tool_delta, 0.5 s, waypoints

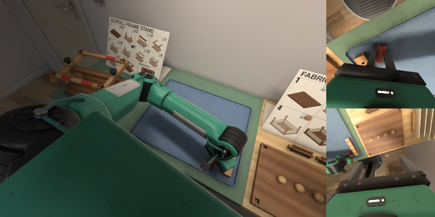R 499 262 62, 0 100 0, 80 0 -60, 110. L 204 625 190, 0 100 0, -45 0 90, 25. Base. Head 37 53. Camera 649, 0 80 60, 100 0 0

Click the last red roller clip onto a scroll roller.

R500500500500500500500 L515545426499500500476 B500500500 E499500
